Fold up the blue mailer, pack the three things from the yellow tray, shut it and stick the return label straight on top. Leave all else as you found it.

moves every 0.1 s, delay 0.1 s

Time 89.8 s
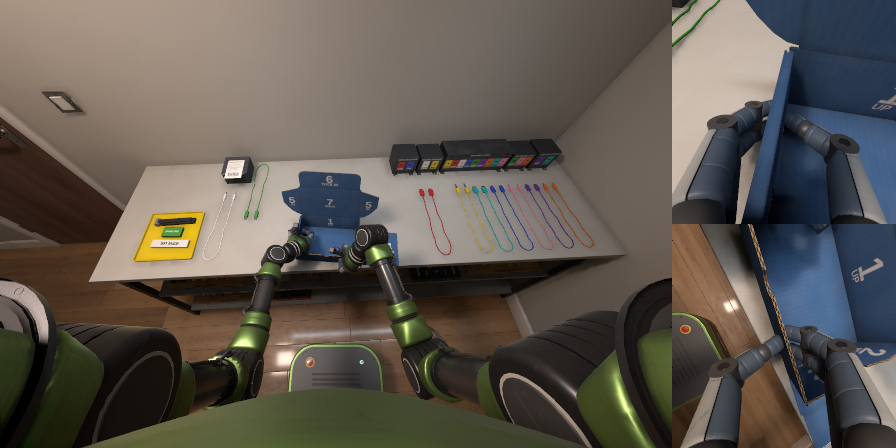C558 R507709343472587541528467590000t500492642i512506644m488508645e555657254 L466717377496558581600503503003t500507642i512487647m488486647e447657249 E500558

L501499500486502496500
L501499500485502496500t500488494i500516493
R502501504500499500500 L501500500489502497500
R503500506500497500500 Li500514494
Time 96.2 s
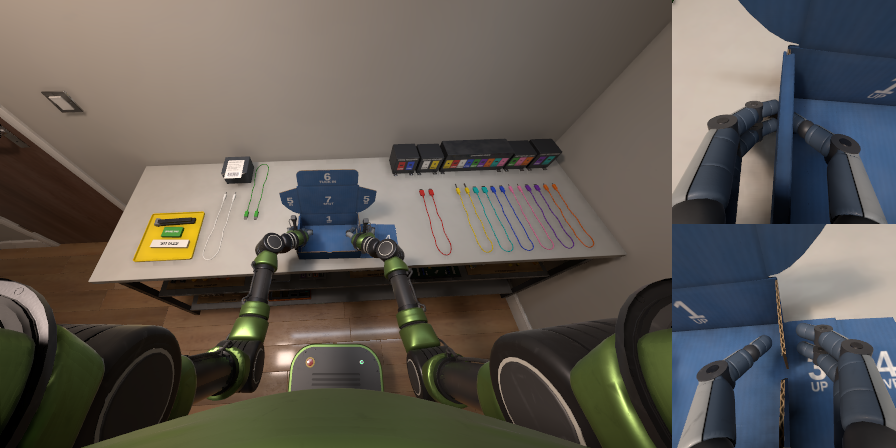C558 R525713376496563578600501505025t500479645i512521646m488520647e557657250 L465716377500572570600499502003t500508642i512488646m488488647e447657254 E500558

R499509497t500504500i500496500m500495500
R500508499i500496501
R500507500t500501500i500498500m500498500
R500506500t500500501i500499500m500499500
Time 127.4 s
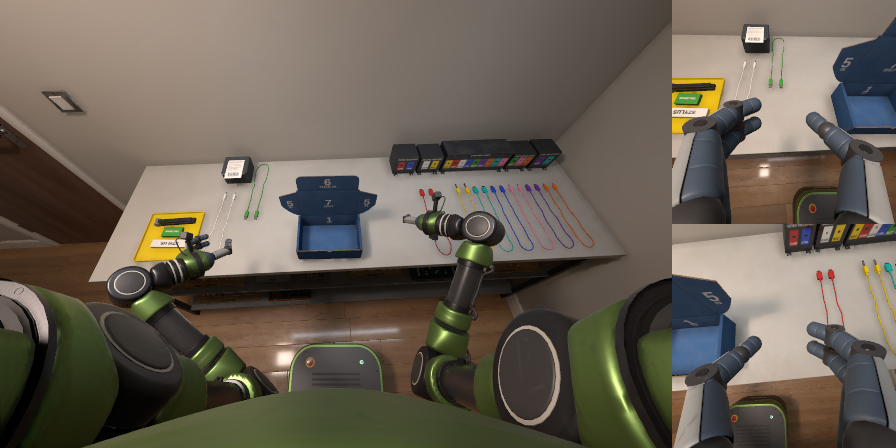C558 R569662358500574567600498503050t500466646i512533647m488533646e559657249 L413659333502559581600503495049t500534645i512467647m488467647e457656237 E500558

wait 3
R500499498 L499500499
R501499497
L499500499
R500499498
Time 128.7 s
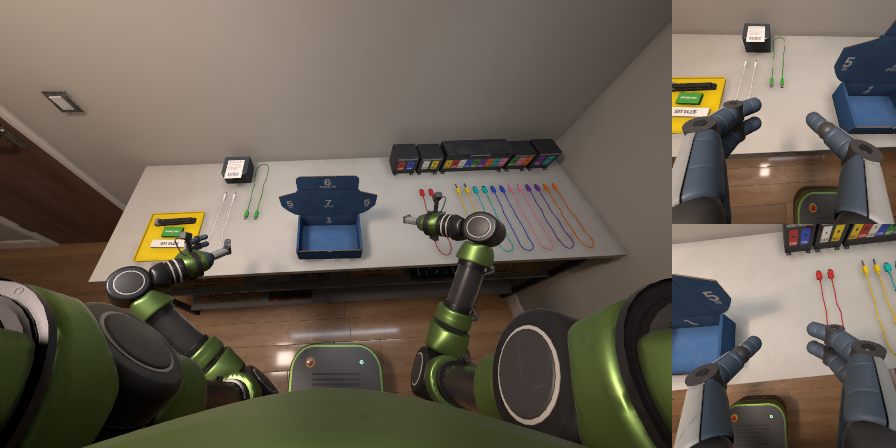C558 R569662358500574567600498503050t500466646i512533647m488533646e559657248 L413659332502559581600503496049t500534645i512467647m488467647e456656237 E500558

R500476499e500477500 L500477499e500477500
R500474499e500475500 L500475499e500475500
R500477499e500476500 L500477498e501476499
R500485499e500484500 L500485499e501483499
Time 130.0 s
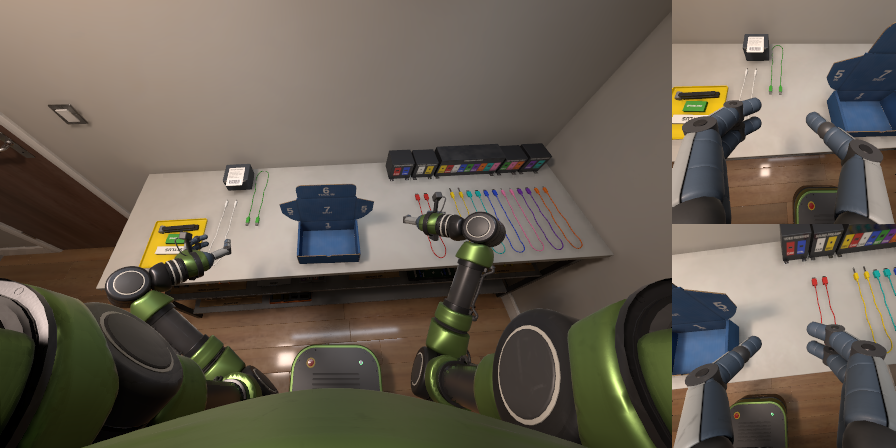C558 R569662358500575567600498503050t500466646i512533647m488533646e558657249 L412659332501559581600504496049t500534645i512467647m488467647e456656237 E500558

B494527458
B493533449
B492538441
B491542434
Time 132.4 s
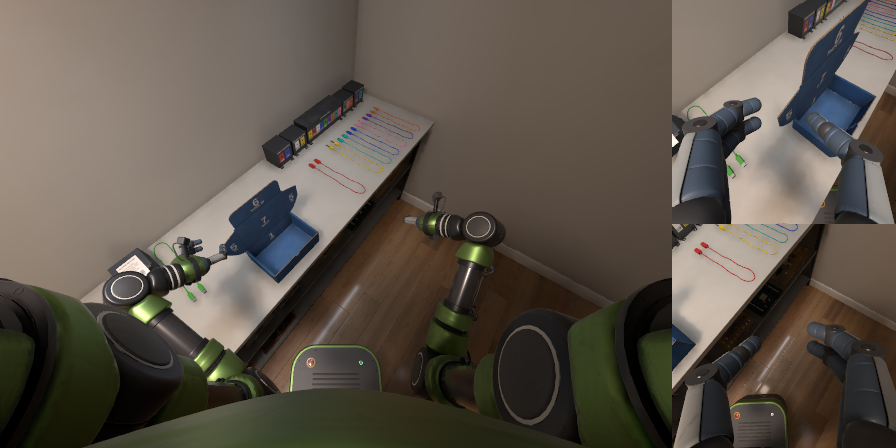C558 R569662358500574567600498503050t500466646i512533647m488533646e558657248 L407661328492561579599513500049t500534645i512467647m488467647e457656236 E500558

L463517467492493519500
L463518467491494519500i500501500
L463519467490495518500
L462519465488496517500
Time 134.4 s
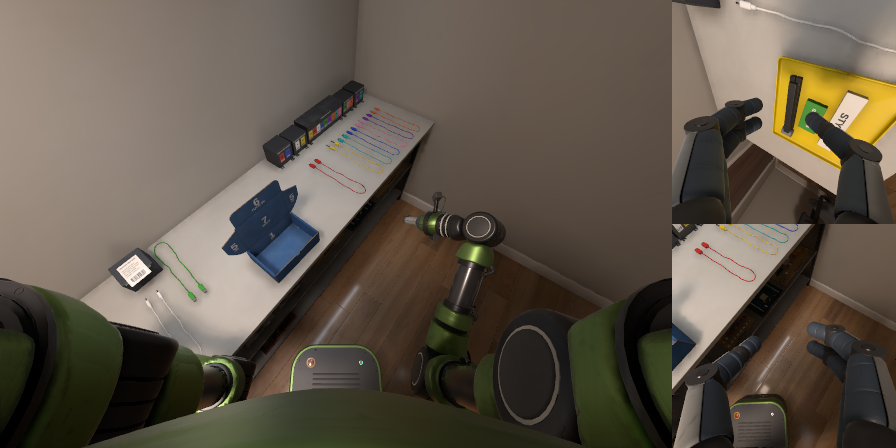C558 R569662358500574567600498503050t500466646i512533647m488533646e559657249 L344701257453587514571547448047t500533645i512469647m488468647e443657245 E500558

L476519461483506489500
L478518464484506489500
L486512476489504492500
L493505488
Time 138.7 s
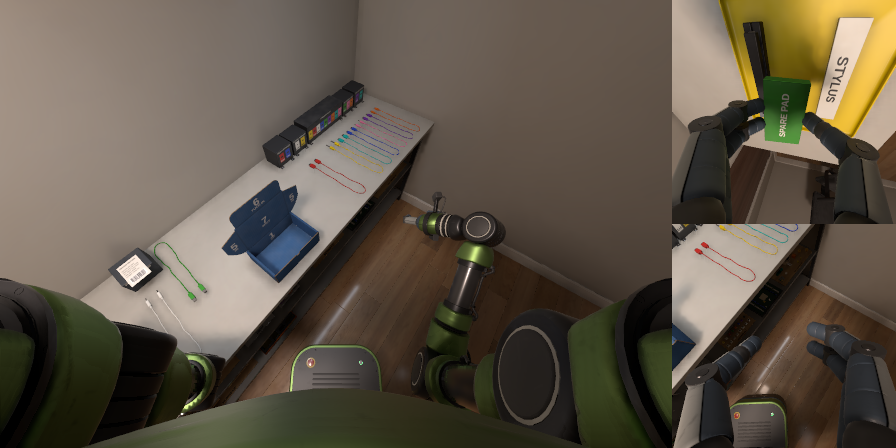C558 R569662358500574567600497503050t500466646i512533647m488533646e559657249 L335709241467595497570522432039t500528645i512472647m488472646e427655247 E500558

hold
L515498516502498505500
L530496533505495511500
L541494546507494514500
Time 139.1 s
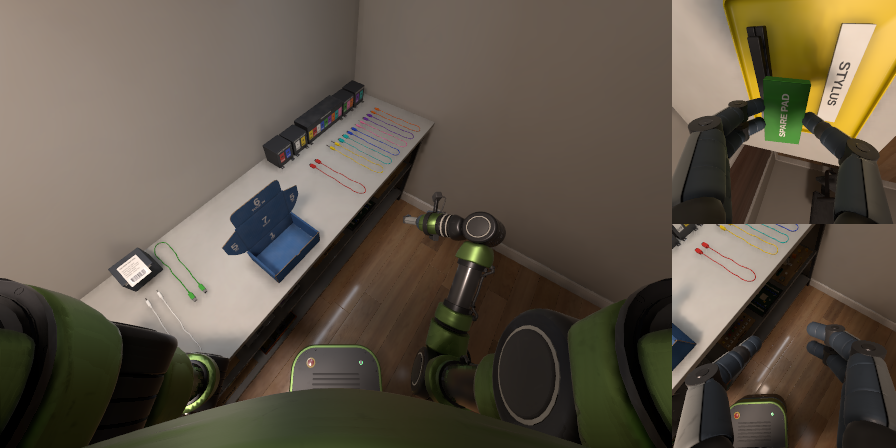C558 R569662358500574567600497503050t500466646i512533647m488533646e560657249 L338709245464593498570525433039t500528645i512472647m488472646e429655247 E500558

L544494548508494513500
L544494548509495511500
L542495547509496510500
L542496547510496508500
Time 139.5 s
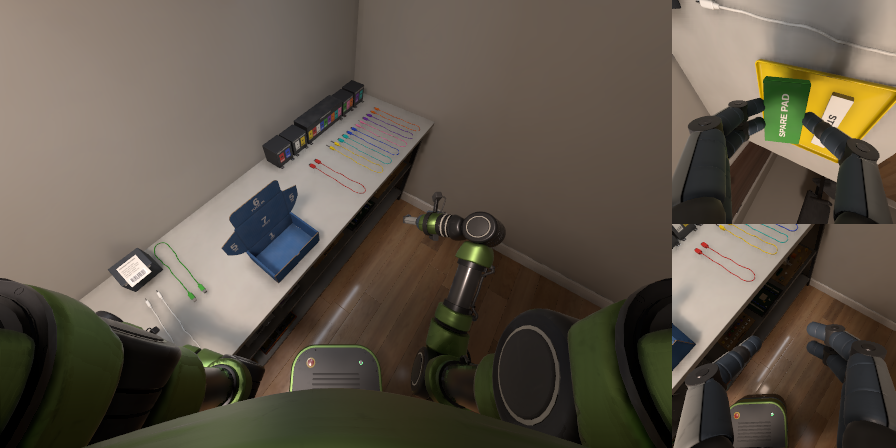C558 R569662358500574567600497503050t500466646i512533647m488533646e559657248 L352706262450586503569542441039t500528645i512472647m488472646e447657245 E500558

L542496547510497506500
L542496547510497504500
L543496547510498503500
L543496547511498502500
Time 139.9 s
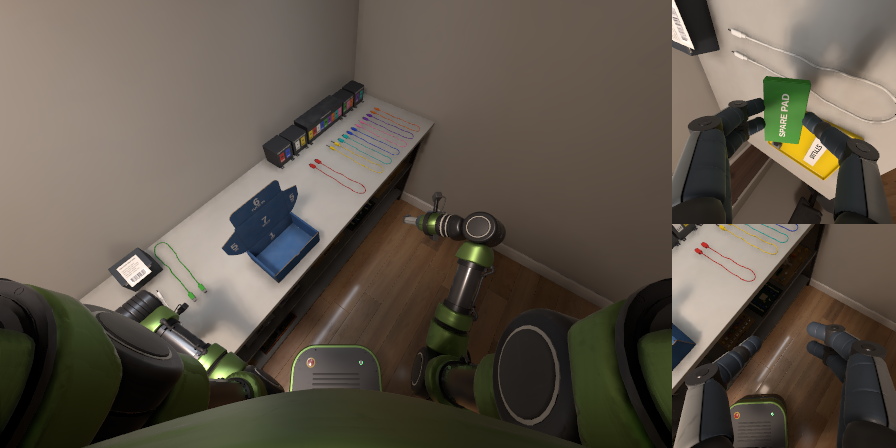C558 R569662358500574567600497503050t500466646i512533647m488533646e559657249 L369705282442581510568555451039t500528645i512472647m488472646e460656236 E500558

L543497547511498501500
L544497546511498499500
L544497546510498498500
L545497545510498497500
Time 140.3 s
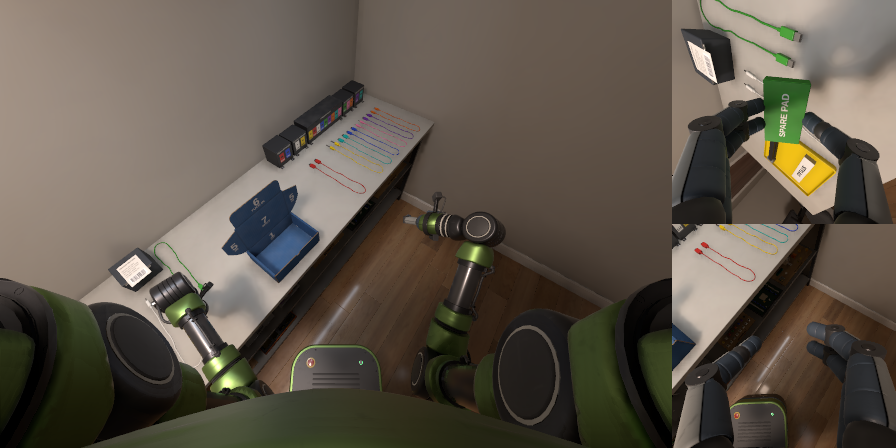C558 R569662358500574567600497503050t500466646i512533647m488533646e559657249 L383704297441579517568560459039t500528645i512472647m488472646e461655231 E500558

L545498545509497496500
L545498545509496494500
L545498545509495493500
L546498545508494492500
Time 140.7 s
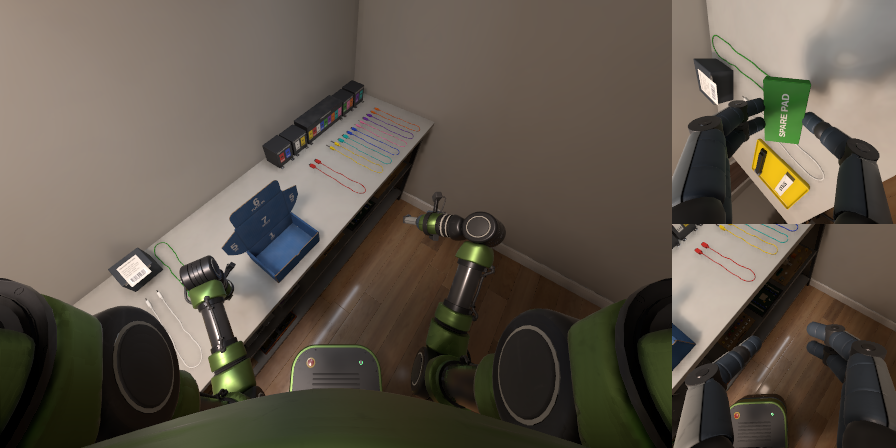C558 R569662358500574567600497503050t500466646i512533647m488533646e559657249 L399703313444579523573561469039t500528645i512472647m488472646e456655228 E500558

L546498544507493491500
L547498544505492490500
L547498544504492490500
L547498544503490489500
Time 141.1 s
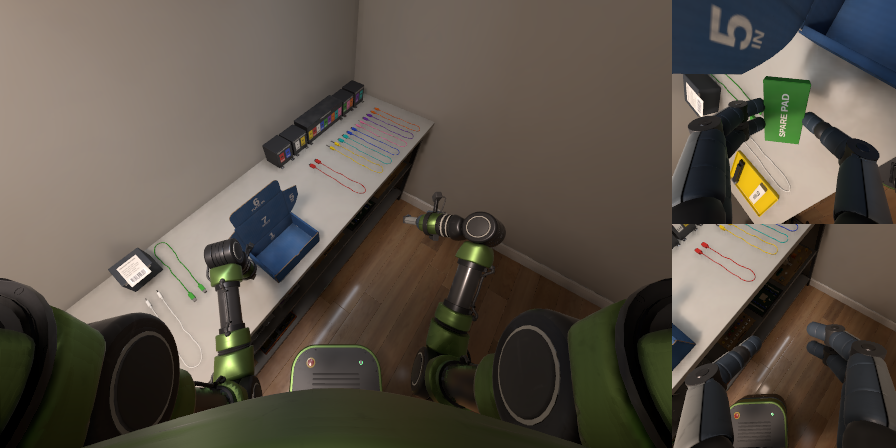C558 R569662358500574567600497503050t500466646i512533647m488533646e559657248 L418702331450584524582554482039t500528645i512472647m488472646e449657237 E500558

L547499544501489488500
L547500544499488488500
L544502541497489488500
L534513532494491487500
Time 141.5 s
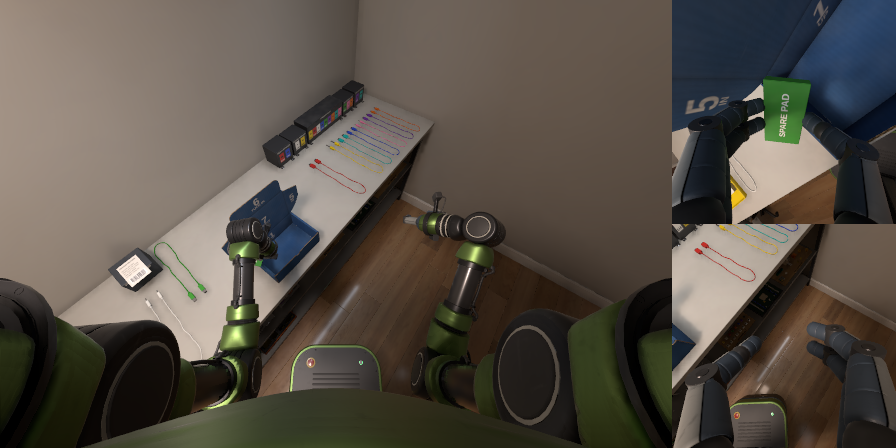C558 R569662358500574567600497503050t500466646i512533647m488533646e559657248 L435703346459590516591542494039t500528645i512472647m488472646e447657253 E500558

L521527521490494487500
L509540510488497487500
L502546504487499487500
L499546501488500488500
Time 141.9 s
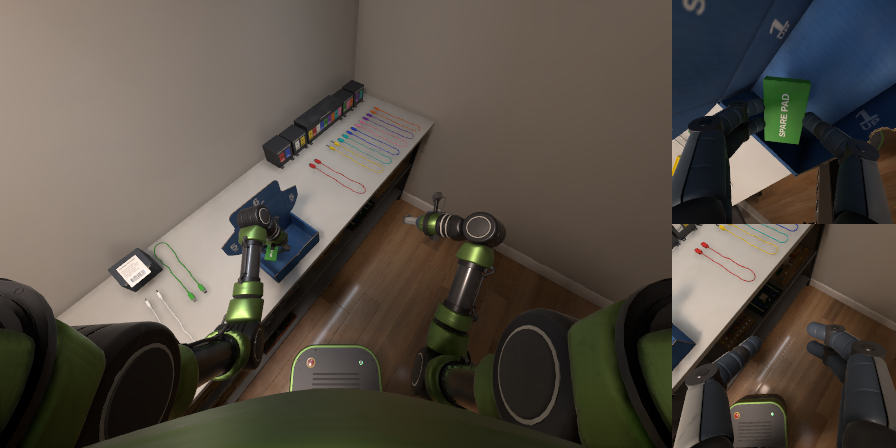C558 R569662357500574567600498503050t500466646i512533647m488533646e559657248 L440713352471596503596529495039t500528645i512472647m488472646e446655263 E500558

L499541500490500490500
L499531500
L500521499t500492499i500508498m500507499
L500509499t500497500i500503500m500502500
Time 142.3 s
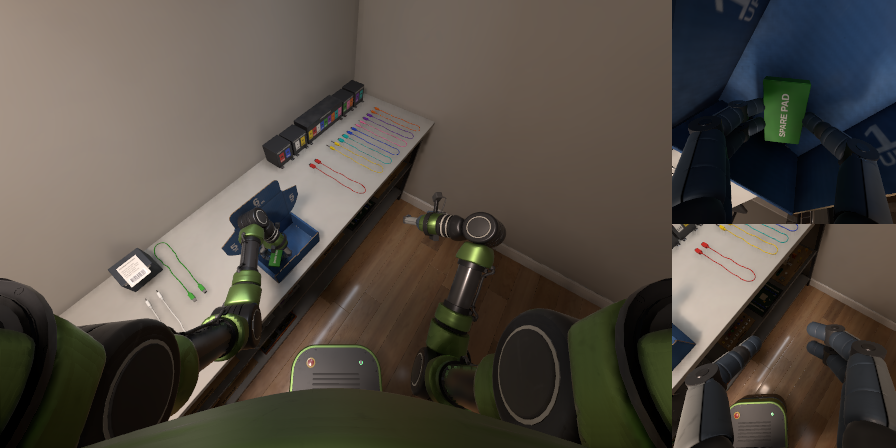C558 R569662357500575567600497503050t500466646i512533647m488533646e559657248 L440727351482598492598517493039t500528645i512472647m488472646e444653272 E500558

L500500499t500501500i500499500m500499500
Lt500502500i500498500m500498500
Lt500503500i500497500m500497500
Lt500504500i500496500m500496500
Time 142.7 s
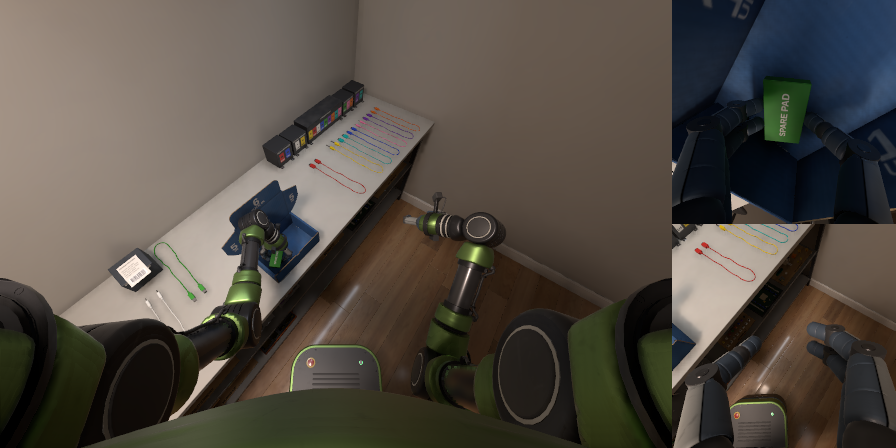C558 R569662357500574567600498503050t500466646i512533647m488533646e559657248 L440728352482598493598517493044t500531645i512470647m488470647e443652273 E500558

Lt500505500i500494500m500495500
Li500496500
hold
hold
L500485498501500501500t500501500m500499500
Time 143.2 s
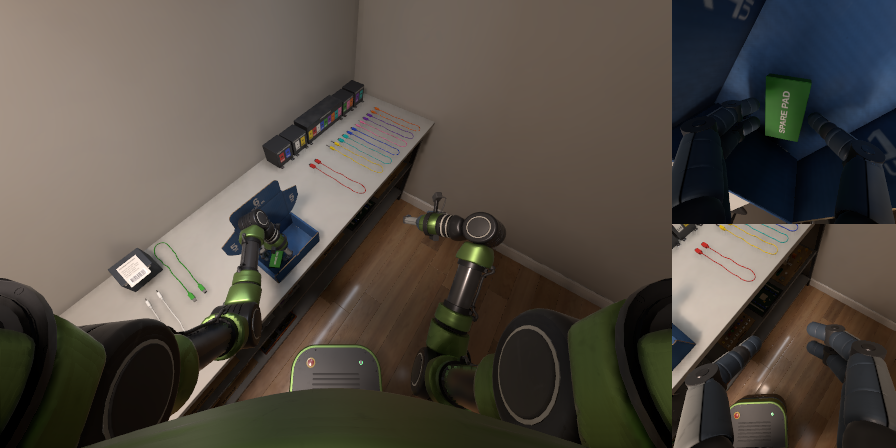C558 R569662357500574567600498503050t500466646i512533647m488533646e559657248 L440728352482598493598517493053t500536645i512465647m488465647e444652273 E500558

L500470498503501503500m500499500
L501456498508501507500
L500450496512501511500
L497451491514502513500i500499499
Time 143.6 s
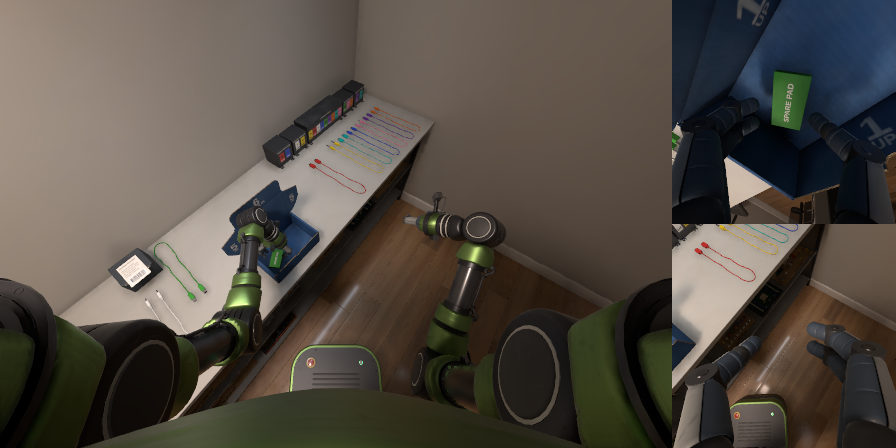C558 R569662357500574567600498503050t500466646i512533647m488533646e559657248 L440720351478598497597521493054t500536645i512465647m488465647e445654269 E500558

L490458484514504513500i500500499
L479474472511508512500
L469487460508512512500t500499500i500501500m500501500
L462496453504514512500
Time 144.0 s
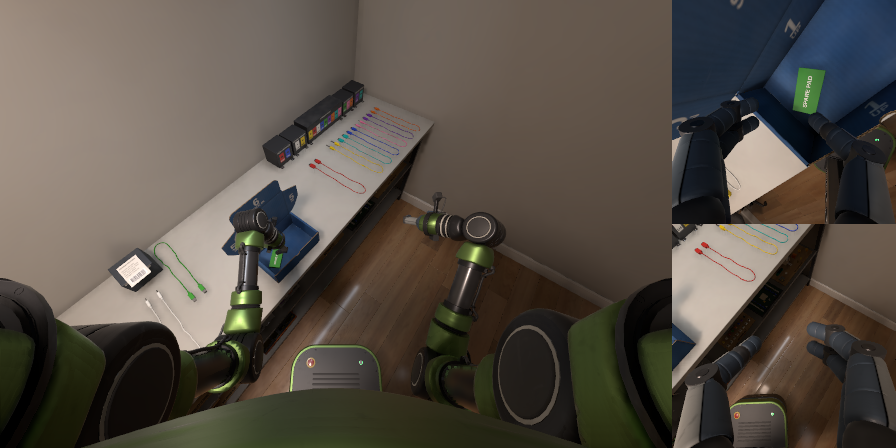C558 R569662357500574567600498503050t500466646i512533647m488533646e558657248 L437705347464592514593537493054t500537645i512465646m488465647e446656255 E500558

L459499451502514512500
L458500452500513511500t500496500i500503500m500503500
L457501453498512511500t500499500i500501500m500501500
L456501454496510510500t500496500i500503500m500504500
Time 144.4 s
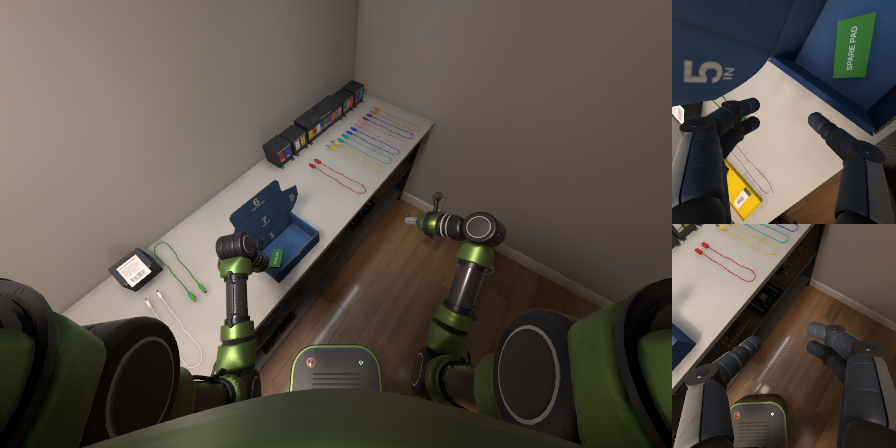C558 R569662358500574567600498503050t500466646i512533647m488533646e559657248 L422704331455586525584550479052t500535645i512466646m488466647e449657236 E500558

L455501455495508510500t500499500i500501500m500501500
L453501456494506509500t500501500
L453501457493505508500t500501500
L452501457492504506500
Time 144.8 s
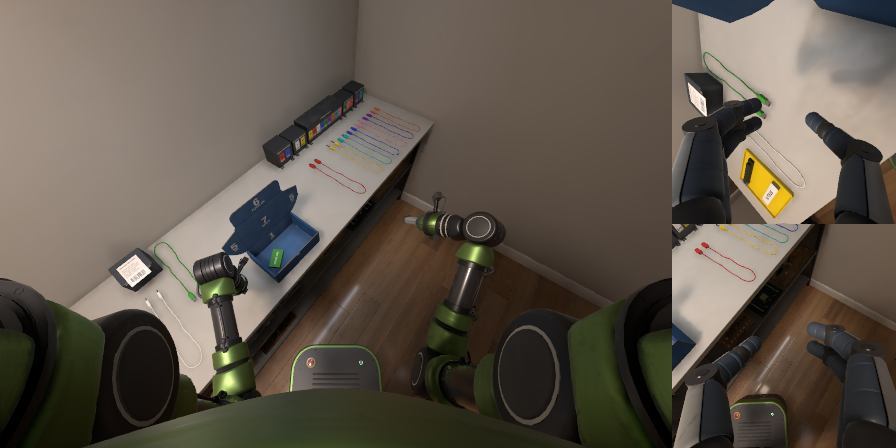C558 R569662358500574567600498503050t500466646i512533647m488533646e559657249 L404704313448581526574558466049t500534645i512468646m488468647e457655226 E500558

L452502458492503505500t500499500m500501500
L452502457492503504500
L453502457491502504500
L453502456490502503500t500499500i500501500
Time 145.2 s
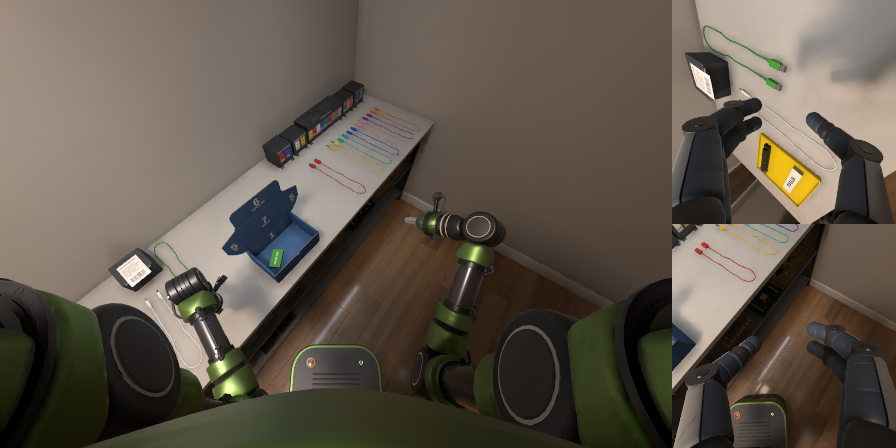C558 R569662358500574567600498503050t500466646i512533647m488533646e559657249 L389704300445580522569559458048t500533645i512468646m488468647e461654227 E500558

L454503455490502501500
L456503453490502500500
L458503451490502498500m500501500
L460503449490502497500i500501500
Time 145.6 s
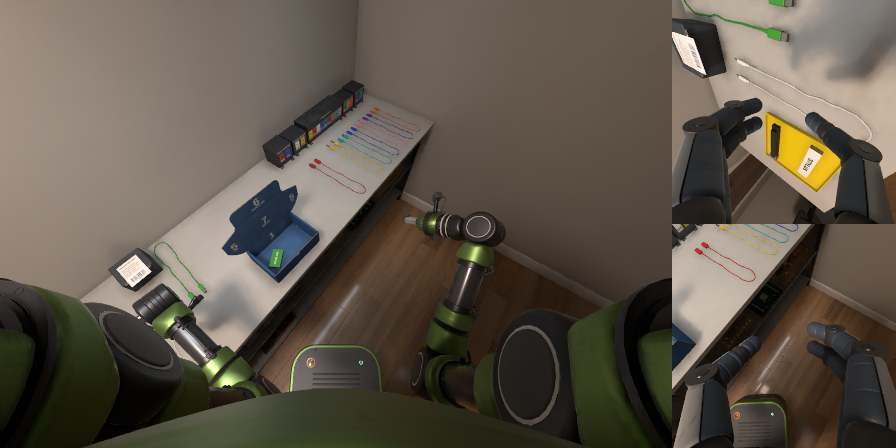C558 R569662358500574567600498503050t500466646i512533647m488533646e559657249 L373705283444582515567554449047t500533645i512468646m488468647e462655234 E500558

L462503447490502495500
L465503445490502494500
L467503444491502493500
L470503443491502491500
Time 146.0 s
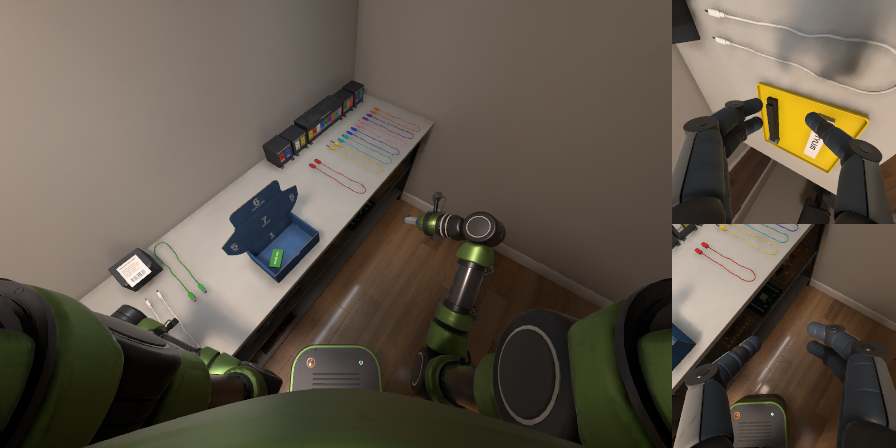C558 R569662358500574567600498503050t500466646i512533647m488533646e559657249 L360707265449586507568544441046t500533645i512469646m488469647e457656241 E500558

L472504442492502490500
L473504441492503488500
L475504443493503488500
L483502460495502491500
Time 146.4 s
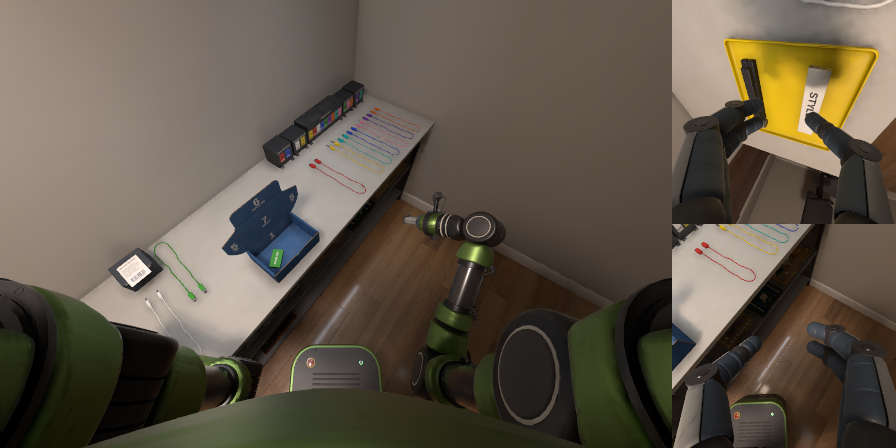C558 R569662358500574567600498503050t500466646i512533647m488533646e559657249 L351708244461592500570530435046t500533645i512469646m488469647e445657245 E500558

L491500480
hold
L500499499
hold
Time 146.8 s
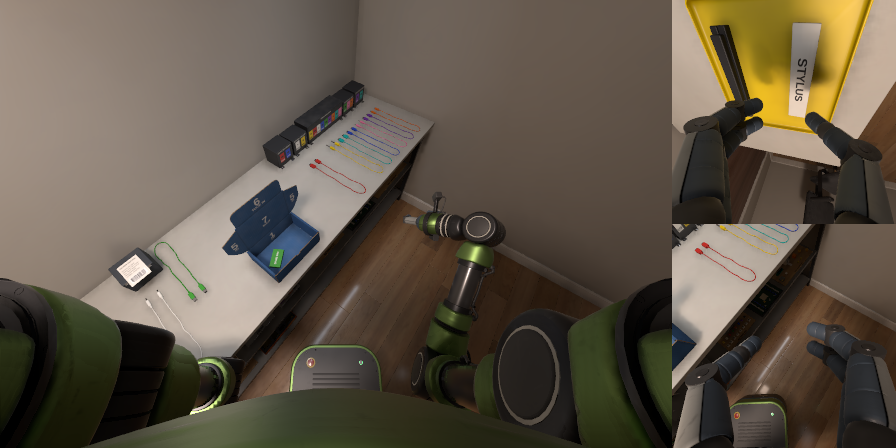C558 R569662358500574567600497503050t500466646i512533647m488533646e559657249 L347709234468595497571521432046t500533645i512469646m488469647e438657245 E500558

L501503499
L501518498501498494500
L502534497501497488500
L502543497502496485500
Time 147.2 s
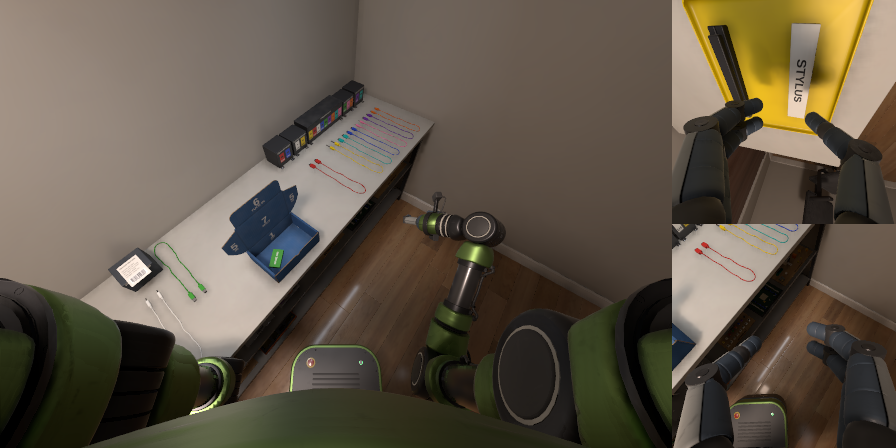C558 R569662358500574567600498503050t500466646i512533647m488533646e559657249 L347711234470595496571520433046t500533645i512469646m488469647e437656245 E500558

L502543498502497486500
L501536498501498490500
L501527499500499494500
L501515499
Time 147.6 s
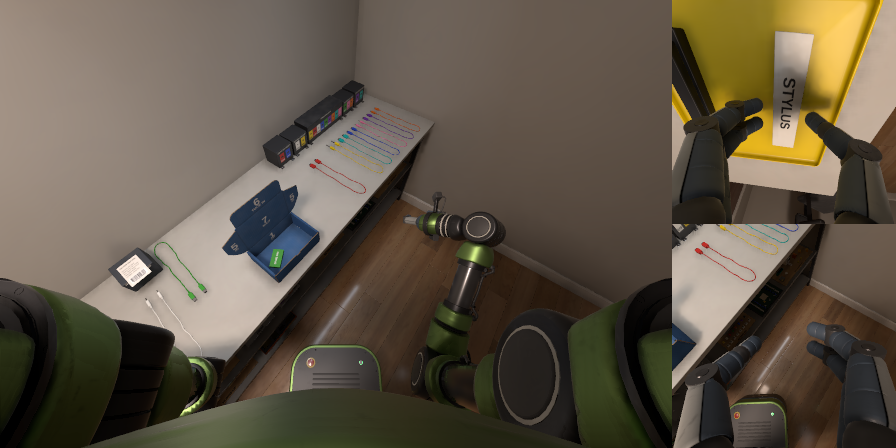C558 R569662358500574567600497503050t500466646i512533647m488533646e559657249 L348726233487599497577509436046t500533645i512469646m488469647e427655245 E500558

hold
Lt500496500i500504500m500505500
Li500505500
Lt500496501i500505500m500506500
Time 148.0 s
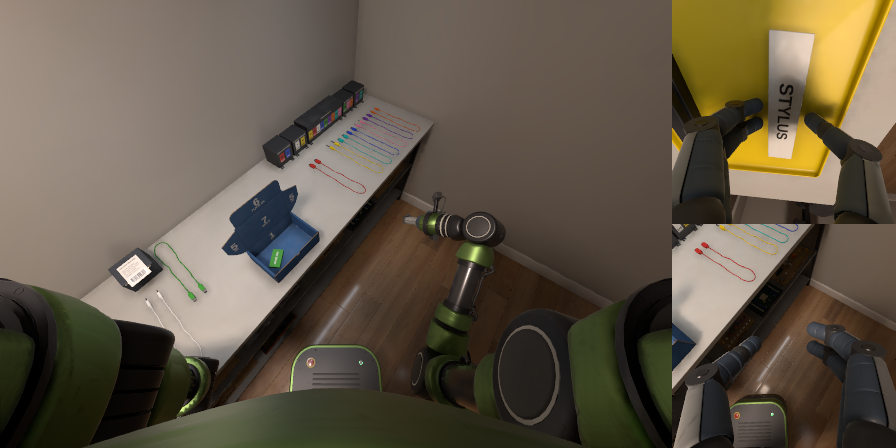C558 R569662358500574567600498503050t500466646i512533647m488533646e559657249 L347730233489599497577506436044t500531645i512470647m488470647e424654245 E500558

Lt500496501i500505500m500506500
Li500505500m500506500
Lt500495500i500505500m500506500
Lt500494500i500505500m500506500
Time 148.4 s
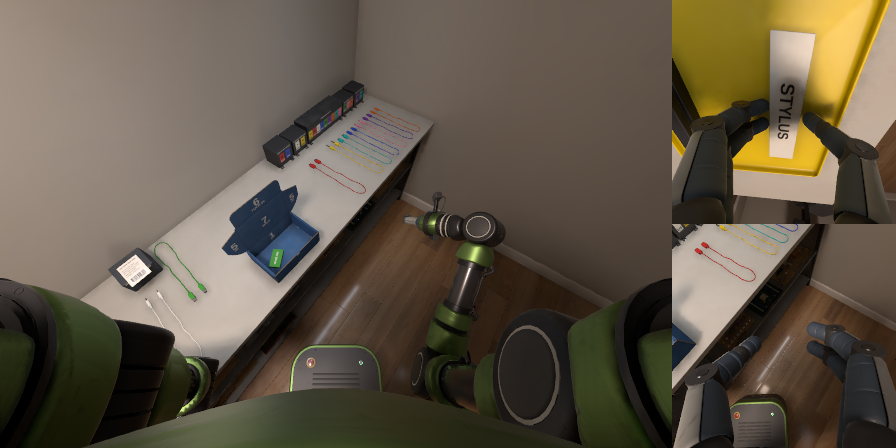C558 R569662358500574567600498503050t500466646i512533647m488533646e559657249 L348730233489599496577506436034t500529646i512477646m488478647e424654245 E500558

Li500505500m500506500
Lt500499500i500505500m500501500
Lt500495498i500502499m500504498
Lt500490497i500505498m500507497
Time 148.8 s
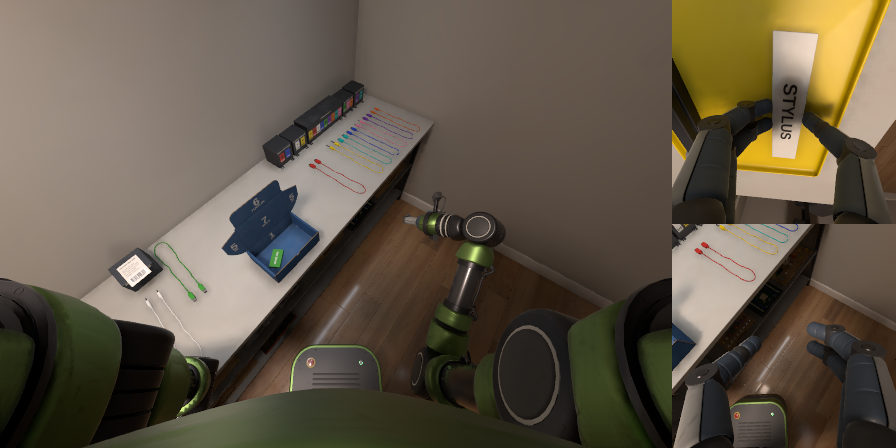C558 R569662358500574567600498503050t500466646i512533647m488533646e559657249 L348729233489599496577506436031t500529646i512480647m488480647e424654245 E500558

Lt500486496i500507497m500510496
hold
Li500507498m500509497
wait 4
L500500500501500501500
L500493500
L500483500501500503500
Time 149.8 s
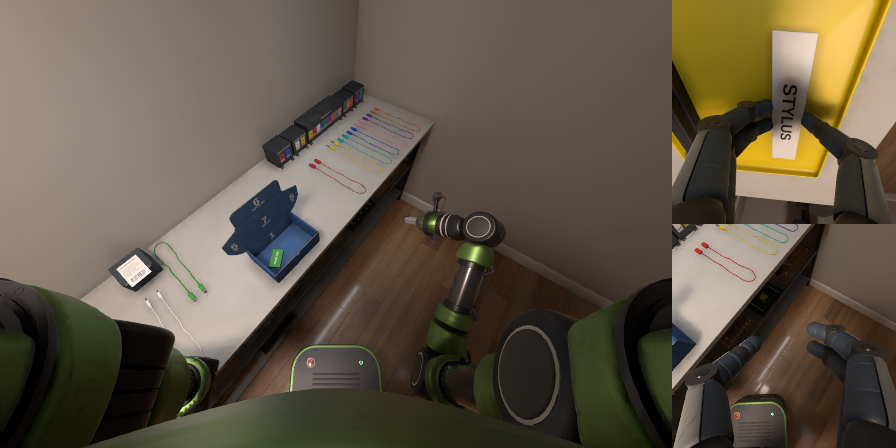C558 R569662358500574567600498503050t500466646i512533647m488533646e559657249 L348730233489599497577506436029t500527645i512481646m488481646e424654245 E500558

L501470500500501507500
L502460499499501512500
L504454499498502515500
L504455499498502516500
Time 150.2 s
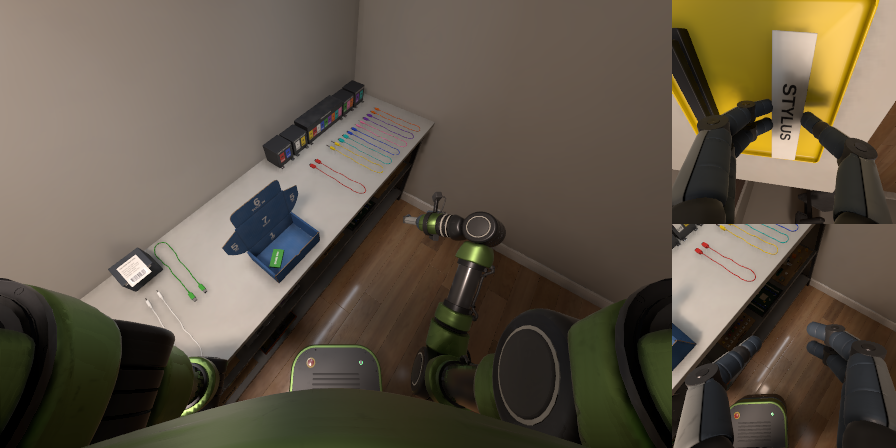C558 R569662358500574567600497503050t500466646i512533647m488533646e560657249 L348721233482598497576512436028t500526645i512480646m488481646e431655245 E500558

L503469499499501512500
L501485500
hold
hold
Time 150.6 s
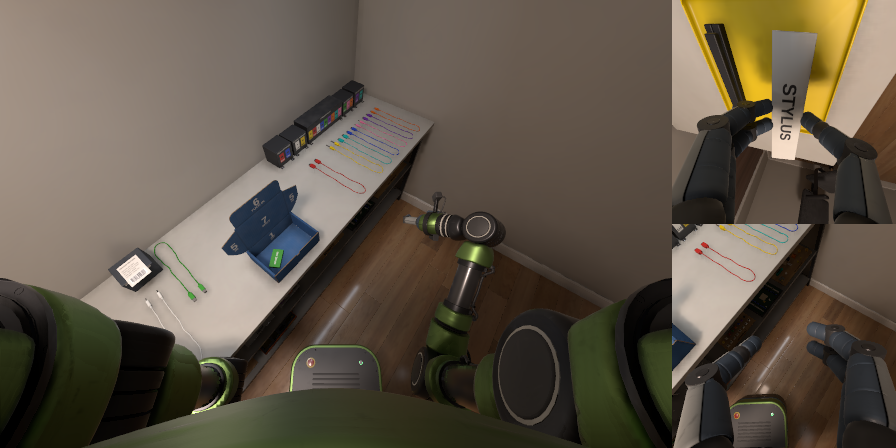C558 R569662358500574567600498503050t500466646i512533647m488533646e559657249 L348709233467594496572522434028t500526645i512480646m488481646e439657245 E500558

L500500499
hold
Li500508497
L505499510501500502500
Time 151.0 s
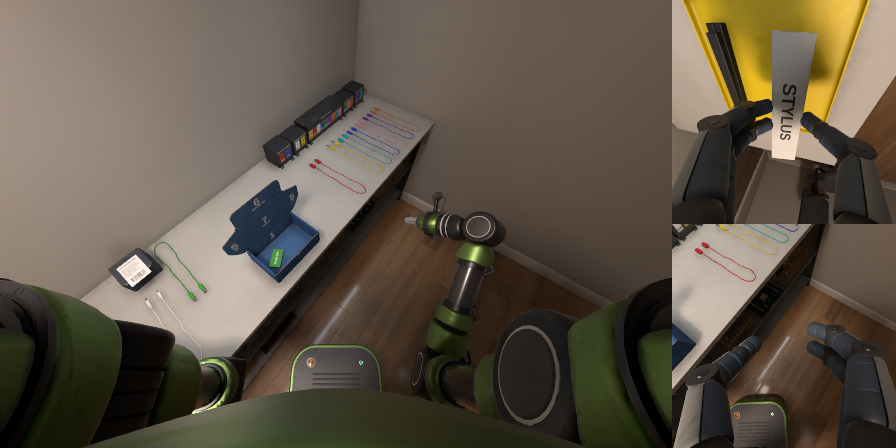C558 R569662358500574567600497503050t500466646i512533647m488533646e559657249 L348709233467594496572522434028t500526645i512480646m488481646e440657245 E500558

L513497529503500507500
L521496547504500510500
L525495555505500512500
L527495557506500511500
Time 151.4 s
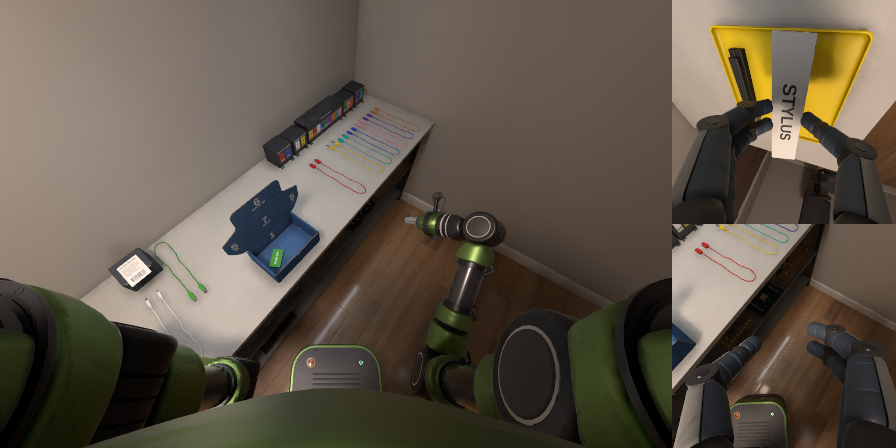C558 R569662358500574567600497503050t500466646i512533647m488533646e559657249 L353708245459591498570530435028t500526645i512480646m488481646e447657245 E500558

L528495556508500510500
L529496555509501509500
L531496554509501508500
L533496553510501507500
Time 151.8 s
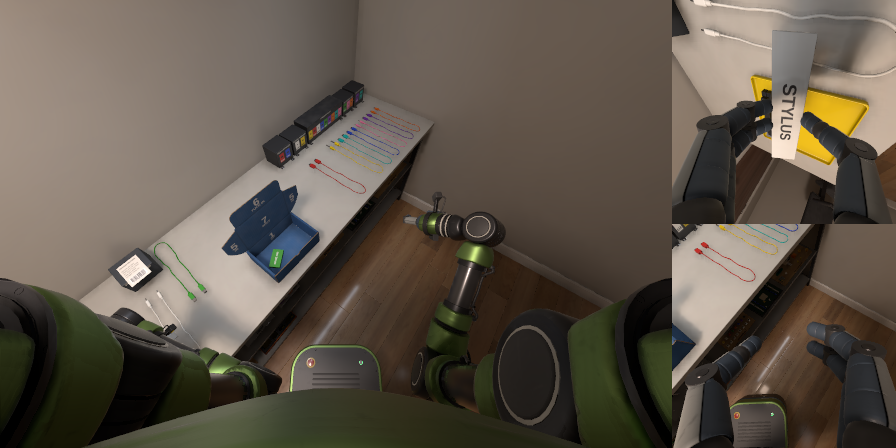C558 R569662358500574567600497503050t500466646i512533647m488533646e559657248 L362706265448585506565544438028t500526645i512480646m488481646e458656241 E500558

L535496552510501505500
L537496550510501504500
L540496548510501503500
L542496547511501501500
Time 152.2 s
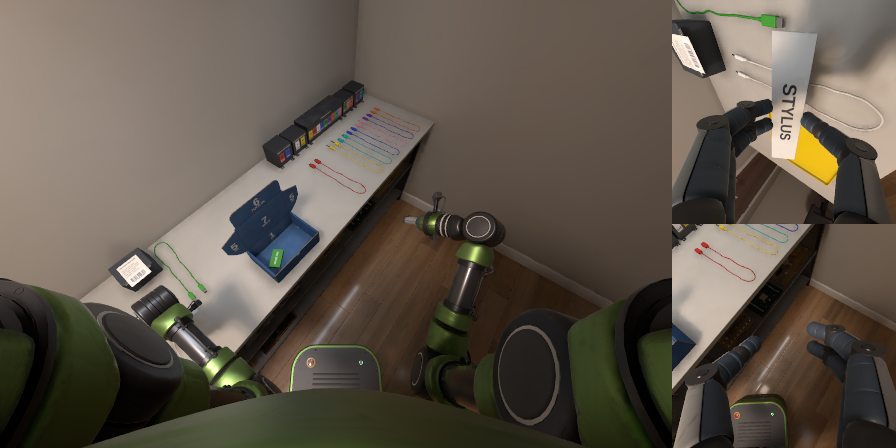C558 R569662358500574567600497503050t500466646i512533647m488533646e559657249 L374705284442580515562555443028t500526645i512480646m488481646e463655233 E500558

L543497545511501500500
L544497544511500499500
L546497542510500498500
L547497542510500497500
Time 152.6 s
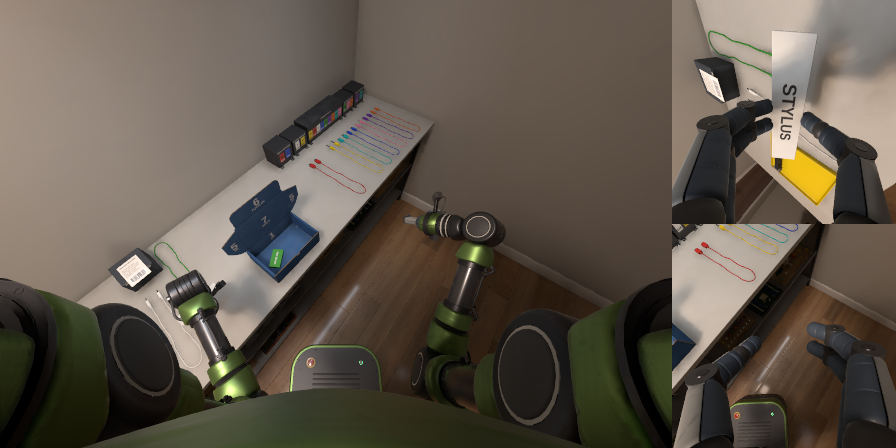C558 R569662358500574567600497503050t500466646i512533647m488533646e559657249 L390704301442577525561562451028t500526645i512480646m488481646e461654226 E500558

L547497541509499496500
L547497542509498495500
L548498541509497493500
L548498542508496492500
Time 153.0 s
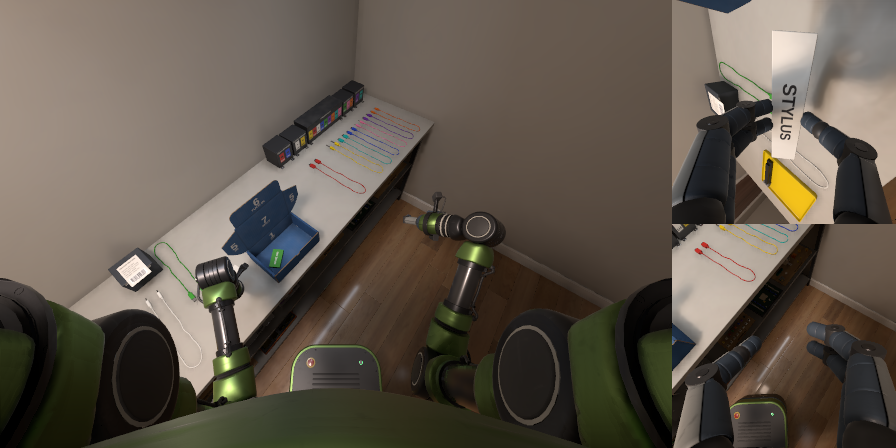C558 R569662358500574567600497503050t500466646i512533647m488533646e559657249 L409703318445577532566564460028t500526645i512480646m488481646e453655225 E500558

L547497542507495492500
L546498543506493491500
L546498544506492490500
L545498545504490489500
